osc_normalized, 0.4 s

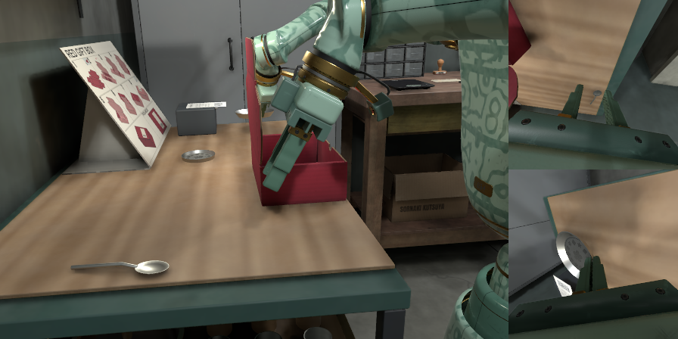R 545 -418 938, 11 -59 -80, -15 79 -60, 2. L 576 223 983, 48 -4 -88, 9 100 0, 35. Base. Camera 628 738 1163, -5 -95 -32, -100 7 -4

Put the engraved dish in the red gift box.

[-0.118, 0.201, 0.264, 0.032, 0.003, 0.000, 1.00, 0.000, 0.000, 0.000, 0.000, 0.000, 0.000, 0.35, 0.000, 0.000, 0.000]
